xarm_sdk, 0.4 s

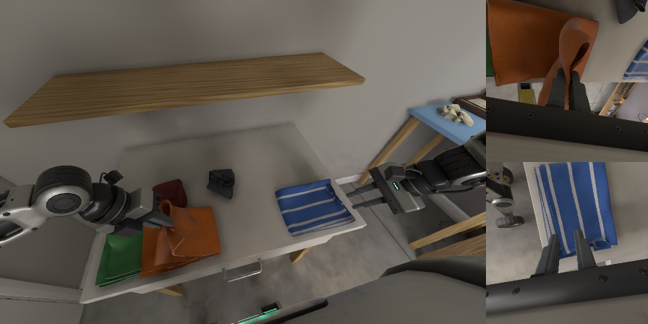R 268 -374 919, 25 44 -86, 96 -1 27, 22. L 326 124 927, 2 -41 -91, 4 -91 41, 7. Base. Head -14 49. Camera 116 -19 1345, 64 -16 -75, -25 -97 0
right.set_servo_cartesian([268.2, -374.5, 919.4, 162.5, -25.1, 97.3])
right.set_gripper_position(170)
left.set_servo_cartesian([325.5, 123.9, 926.8, 155.6, -0.1, 2.6])
left.set_gripper_position(54)
base.move(0.0, 0.0, 0.0)
head.move(-14.2, 48.6)

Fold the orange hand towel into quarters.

right.set_servo_cartesian([268.3, -374.3, 919.3, 162.5, -25.1, 97.3])
left.set_servo_cartesian([325.4, 147.2, 909.4, 150.2, -0.5, 2.7])
left.set_gripper_position(27)
